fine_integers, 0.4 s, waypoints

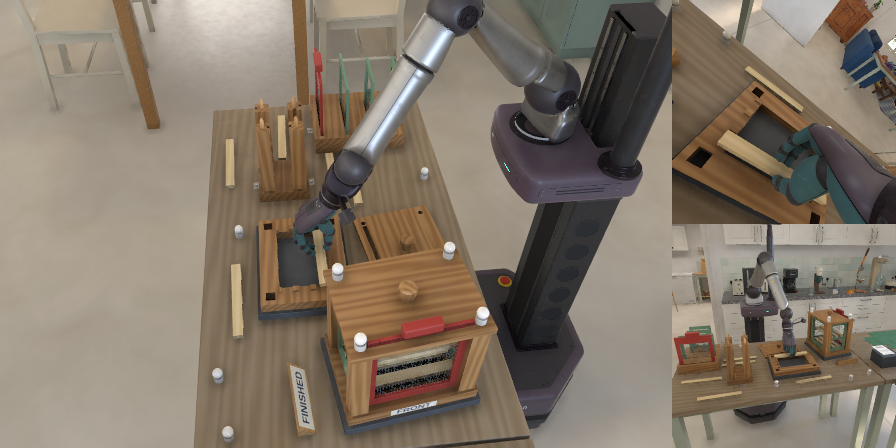R 588 161 893, -18 0 -98, 98 -2 -18, 16, tips 14 30 124, 24 61 125, 5 61 125, -10 43 56, -22 42 51. Base. Camera 643 1077 1915, -7 -69 -72, -99 10 0
58846,16109,89260,-21512,-21062,1914,1580,1377,3022,12384,2373,6057,12491,476,6147,12466,-1027,4307,5618,-2185,4186,5054,0,0,0

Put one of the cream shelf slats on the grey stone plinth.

59028,16121,88518,-21522,-21063,1903,119,1877,6422,10884,2021,4265,11809,491,4526,11682,-1061,4255,5586,-2146,4185,5046,-51,-88,-3
